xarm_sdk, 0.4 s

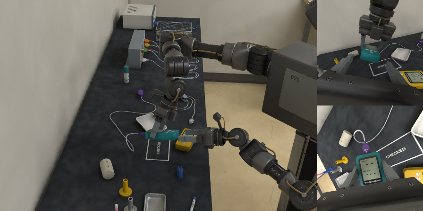R 491 -410 129, 41 -5 -91, -83 -43 -35, 65. L 432 -308 146, 51 -84 -18, -83 -43 -35, 95. Camera 1349 556 1075, -56 -63 -53, -75 66 2
right.set_servo_cartesian([491.3, -410.2, 129.5, -158.9, -12.8, -67.6])
right.set_gripper_position(499)
left.set_servo_cartesian([431.7, -308.1, 146.3, -117.9, -67.0, -122.7])
left.set_gripper_position(734)

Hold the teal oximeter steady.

right.set_servo_cartesian([491.6, -409.9, 130.6, -158.8, -12.8, -67.6])
right.set_gripper_position(422)
left.set_servo_cartesian([441.3, -323.4, 142.0, -117.8, -67.0, -122.7])
